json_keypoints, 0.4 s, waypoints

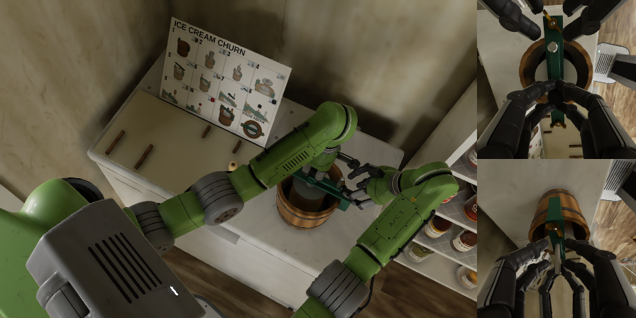R 627 -96 274, -8 54 -84, -99 -14 0, 22, tips 18 -19 147, 18 19 147, -18 19 147, -18 -19 147. L 604 5 270, 0 0 -100, -99 -16 0, 0, tips 19 4 147, 18 -7 147, -18 -6 146, -18 6 146. Base. Camera 97 -167 1370, 32 29 -90, 66 -75 0
{"right": {"points": [636.0, -160.6, 374.4, 647.5, -92.7, 273.9, 606.2, -98.5, 273.9], "thumb": [18.4, -18.8, 146.6], "index": [18.4, 18.9, 146.7], "middle": [-18.4, 18.9, 146.7], "ring": [-18.4, -18.9, 146.7]}, "left": {"points": [603.9, 5.5, 389.9, 593.9, 3.8, 269.9, 613.6, 6.9, 269.9], "thumb": [19.1, 4.2, 146.6], "index": [18.4, -7.5, 146.6], "middle": [-18.4, -6.1, 146.2], "ring": [-18.4, 5.8, 146.3]}, "base": [0.0, 0.0, 0.000]}

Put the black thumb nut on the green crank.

{"right": {"points": [634.2, -153.9, 373.3, 645.8, -86.1, 272.8, 604.6, -91.9, 272.8], "thumb": [18.4, -18.7, 146.6], "index": [18.4, 19.2, 146.8], "middle": [-18.4, 19.2, 146.8], "ring": [-18.4, -19.3, 146.8]}, "left": {"points": [604.7, 5.3, 384.9, 594.7, 3.5, 264.9, 614.5, 6.6, 264.9], "thumb": [18.9, -2.6, 143.6], "index": [18.4, 2.1, 142.6], "middle": [-18.4, 3.1, 142.4], "ring": [-18.4, -3.0, 142.6]}}
